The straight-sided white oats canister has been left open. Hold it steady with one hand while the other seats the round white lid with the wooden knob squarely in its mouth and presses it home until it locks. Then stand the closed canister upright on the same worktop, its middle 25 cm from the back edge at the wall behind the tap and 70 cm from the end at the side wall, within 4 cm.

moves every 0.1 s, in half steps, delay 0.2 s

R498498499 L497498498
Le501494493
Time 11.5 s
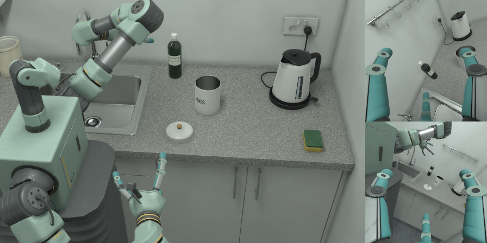C542 R472738456490507599599513509142t500418647i571541647m429541647e446795384 L455727634577529556557506418142t500582647i571459647m429459647e467680577

Le490478487
Le476462482
Le466452478
L496496499e459448475
Le453444476
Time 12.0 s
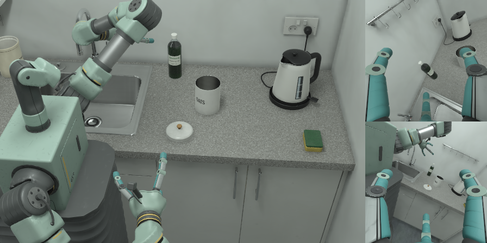C542 R472738456490507599599513509142t500418647i571541647m429541647e446795384 L455727634577529556557506418142t500582647i571459647m429459647e464677576

R496498499 Le446444475
Le442444477
Le454460481
hold
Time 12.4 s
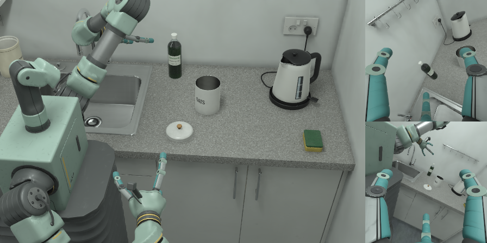C542 R472738456490507599599513509142t500418647i571541647m429541647e446795384 L455727634577529556557506418142t500582647i571459647m429459647e456667573

hold
hold
hold
hold
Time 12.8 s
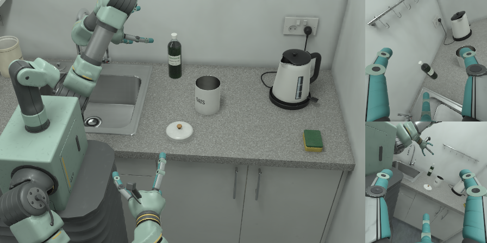C542 R472739456490507599599513509142t500418647i571541647m429541647e446795384 L454727634577529556557506418142t500582647i571459647m429459647e449662571

hold
Lt500501499i501499499m499499499
Lt500508496i507496496m493496496
Lt500518489i516491490m484491490
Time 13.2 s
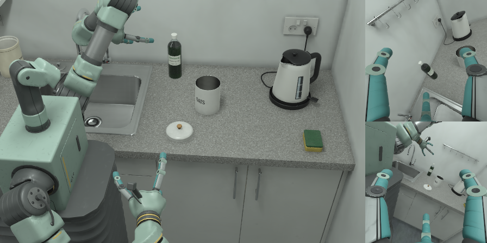C542 R472739456490507599599513509142t500418647i571541647m429541647e446795384 L455727634577529556557506418142t500582647i571459647m429459647e449662571

Lt500524483i521488485m479488485
Lt500520484i518490485m482489485
Lt500511490
hold
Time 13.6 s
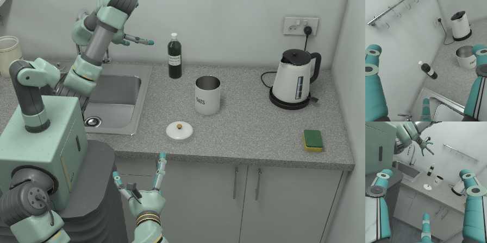C542 R472739456490507599599513509142t500418647i571541647m429541647e446795384 L455727634577529556557506418142t500603634i588449636m412449636e449662571

Lm498499498
hold
L507506498500502503500t500492506i493504505m507505505
L531522493503508510500t500488510i489506508m511507508
L557544489505516517500t500488509i489506508m511507508
L582564486507522526500t500488509i491505507m510506508
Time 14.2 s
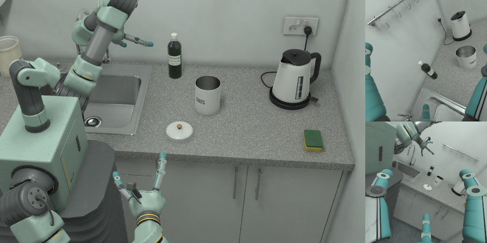C542 R472739456490507599599513509142t500418647i571541647m429541647e446795384 L455728634577529556557506418142t500608628i592447632m407446630e449662571

L598576482508526529500t500489508i489506508m511506508e596568478
L604582480508528532500t500490507i490506507m510506507e604580467
L604584480508530532500t500490506i495503503m504502503e602586461
L604584480510530533500t500498501i496502502m503502502e601596449
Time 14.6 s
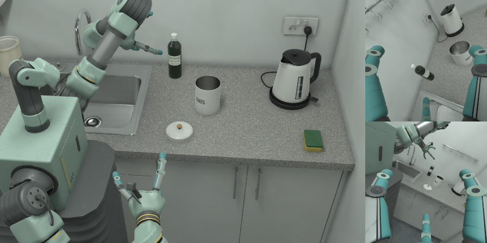C542 R472739456490507599599513509142t500418647i571541647m429541647e446795384 L467737632579537549547516413142t500592640i579454641m420454640e461670569

L604582480510530533500t500499500m503501502e597602441
L604582480508528532500t500499500m503502502e590606433
L604580480508528532500t500497502i499501501e579606432
L602580481508528532500t500495502i493504503m507504503e567604433
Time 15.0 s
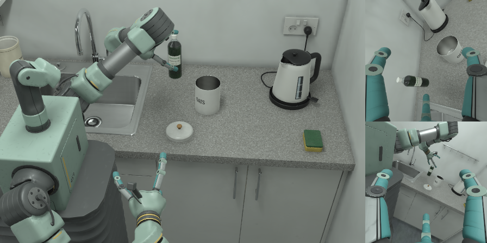C542 R472739456490507599599513509142t500418647i571541647m429541647e446795384 L485752629578550538527528408142t500586644i573458645m426457645e477685562

L592572483508524529500t500499501i500500501m501500501e552594439
L574558484506520522500e539576450
L550540488503514515500
hold
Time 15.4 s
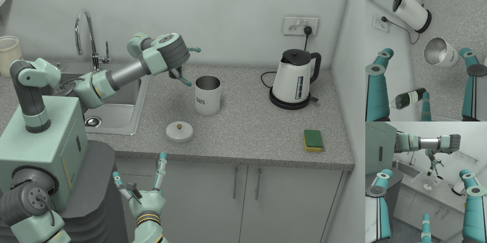C542 R472739456490507599599513509142t500418647i571541647m429541647e446795384 L502766625573562528506535407142t500581646i569460647m431460647e489701552

L508506499
hold
hold
hold
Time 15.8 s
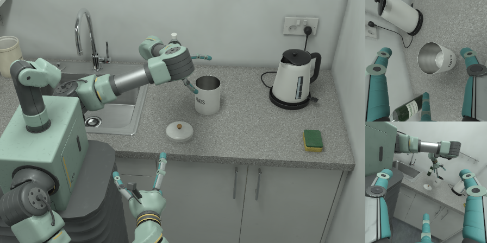C542 R472739456490507599599513509142t500418647i571541647m429541647e446795384 L509771624570567525498537407142t500583646i572458646m429458647e492707549

hold
L497496498
L504506501
L522526507
L546550516
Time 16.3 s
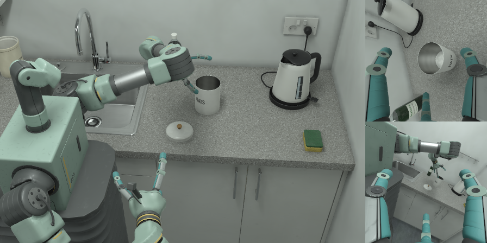C542 R472739456490507599599513509142t500418647i571541647m429541647e446795384 L509772624570567525498537407142t500583646i572458646m429458647e492708549

L568566523
L574568525
L568556523
L549534518
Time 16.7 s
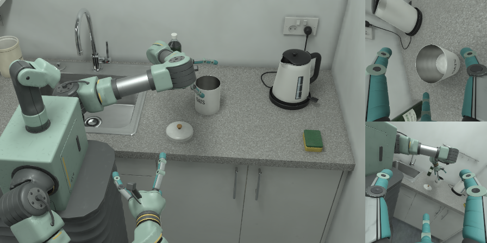C542 R472739456490507599599513509142t500418647i571541647m429541647e446795384 L517780626570567525498537407142t500583646i572458646m429458647e494716548

L528514509
hold
L500498500
Lt500492500i492504500m507504500
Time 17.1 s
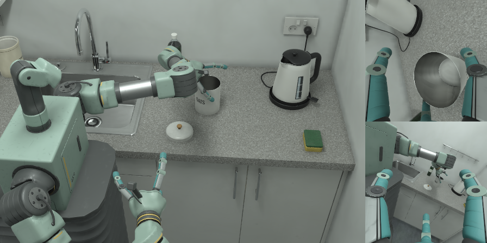C542 R472739456490507599599513509142t500418647i571541647m429541647e446795384 L526786629570567525498537407142t500583646i572458646m429458647e495726549

Lt500487500i489507500m511507500
Lt500488501i490506500
Lt500490500i491505499m509505499
Lt500494500i490505500m510506500
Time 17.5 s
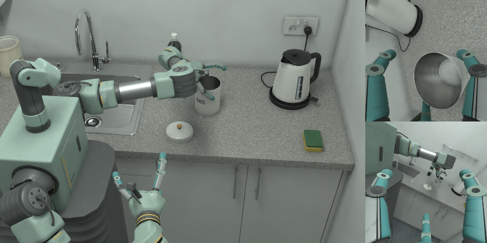C542 R472739456490507599599513509142t500418647i571541647m429541647e446795384 L526786629570567525498537407129t500573646i563464647m437464647e495726549

Lt500495500i490506500m499499500
Lt500507500i490506500
Li490506500
Li490506500
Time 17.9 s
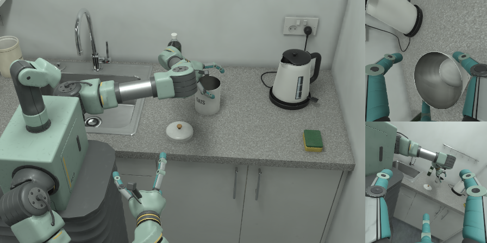C542 R472739456490507599599513509142t500418647i571541647m429541647e446795384 L526786630570567525498537407115t500567647i552470647m441465646e495726549

Lt500497500i499501500m502502500
Lt500488501i496503500m509506502
Lt500488500i496502500m506504500
Lt500486500m499500500
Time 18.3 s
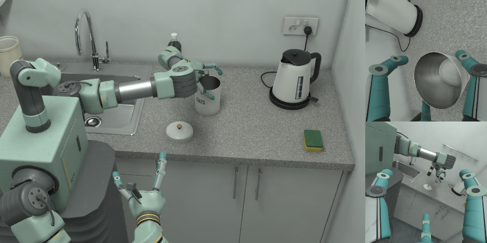C542 R472739456490507599599513509142t500418647i571541647m429541647e446795384 L526786630570567525498537407112t500572647i544475647m440465647e495726549

Lt500498500i499500500m500501500
Lt500496500i495503499m509507501
Lt500494501i490506498m518512502
Lt500489501i488507498m518512502
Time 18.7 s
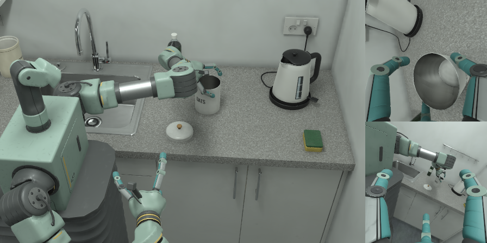C542 R472739456490507599599513509142t500418647i571541647m429541647e446795384 L526786629570567525498537407105t500564647i540477647m440464646e495726549

Lt500488501m515510502
Lt500483500i492505498m516514500
Lm514515500
Lm514516500
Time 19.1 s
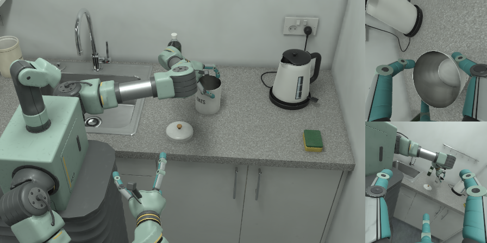C542 R472739456490507599599513509142t500418647i571541647m429541647e446795384 L526786630570567525498537407093t500565647i529483645m446464647e495726549

Lm513518500
hold
hold
L496494499
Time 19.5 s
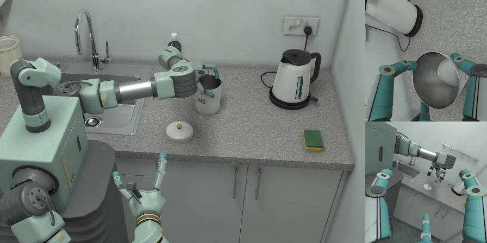C542 R472739456490507599599513509142t500418647i571541647m429541647e446795384 L526786630570567525498537407089t500563646i525486643m445463646e495726549

L494490498
hold
hold
hold
hold
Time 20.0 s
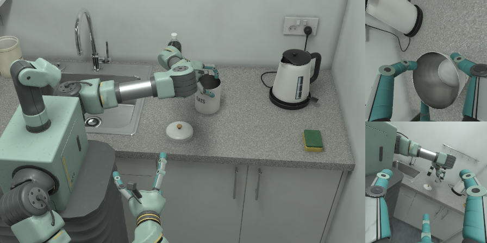C542 R472739456490507599599513509142t500418647i571541647m429541647e446795384 L526786630570567525498537407089t500563646i524486643m445463646e495726549

L498470493
L500446484502502501500
L505434458500508500500e496444466
L510442426502516501500m514519500
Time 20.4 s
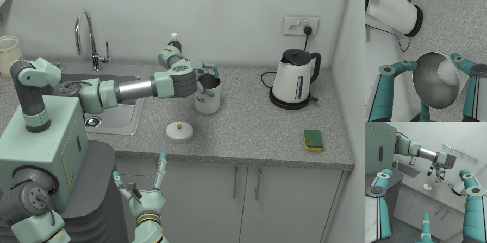C542 R472739457490507599599513509142t500418647i571541647m429541647e446795384 L526784629570567525498537407089t500563646i524486643m444463646e495725549

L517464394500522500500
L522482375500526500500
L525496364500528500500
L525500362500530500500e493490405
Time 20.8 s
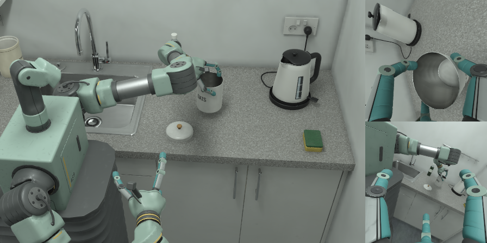C542 R472738456490507599599513509142t500418647i571541647m429541647e446795384 L528776617572567519490538408089t500563646i524486643m444463646e494716541

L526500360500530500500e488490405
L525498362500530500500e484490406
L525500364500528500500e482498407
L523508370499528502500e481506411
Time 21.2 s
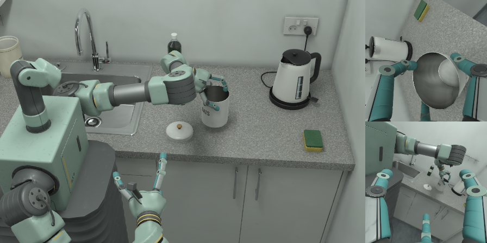C542 R472739456490507599599513509142t500418647i571541647m429541647e446795384 L532776594574567507475538411090t500563646i524486643m443464646e493714526

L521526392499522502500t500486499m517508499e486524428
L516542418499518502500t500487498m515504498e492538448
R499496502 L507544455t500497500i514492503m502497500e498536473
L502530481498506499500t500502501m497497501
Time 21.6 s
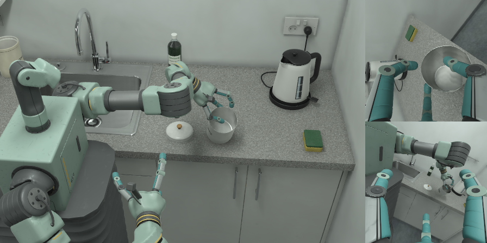C542 R472739456490507599599513509142t500418647i571541647m429541647e446795384 L536778572574567496462538416062t500545646i524486643m462480646e490714511

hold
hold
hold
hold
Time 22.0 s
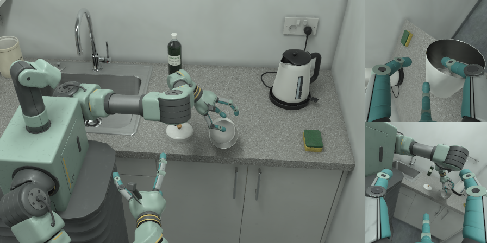C542 R472738456490507599599513509142t500418647i571541647m429541647e446795384 L537784568574567493459537417071t500544647i537479646m462478647e490718507

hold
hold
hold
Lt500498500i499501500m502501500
